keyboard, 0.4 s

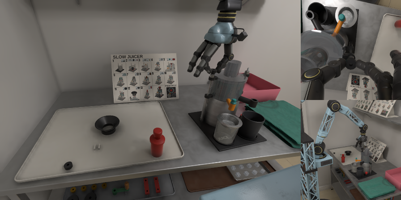R 272 204 615, 0 100 0, -96 0 -28, 20, tips 0 -23 175, 30 99 175, 0 21 177, -30 94 176. Camera 500, 1 51 86, 100 -1 0

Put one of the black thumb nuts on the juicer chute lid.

> e37 x15 thumb 0 -2 1 middle 0 2 1
